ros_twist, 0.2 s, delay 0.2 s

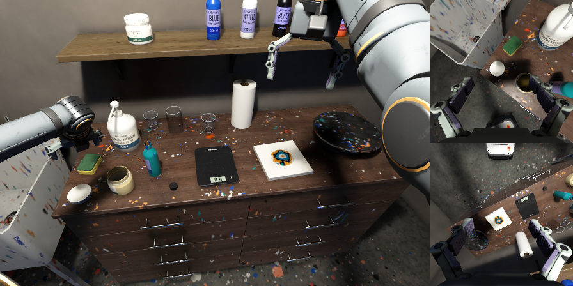R 604 25 1398, 0 0 -100, 0 100 0, 106. L 449 618 1134, 13 56 -82, 89 -42 -14, 106. Head 21 42. Camera 133 33 1622, 69 27 -67, 36 -93 0

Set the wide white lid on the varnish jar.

right_twist: {linear: {x: 0.000, y: 0.000, z: 0.000}, angular: {x: 0.00, y: 0.00, z: 0.00}}
right_gripper: {position: 0.106}
left_twist: {linear: {x: -0.037, y: 0.089, z: -0.208}, angular: {x: 0.06, y: -0.22, z: -0.02}}
left_gripper: {position: 0.106}
head: {pan: 0.00, tilt: 0.00}
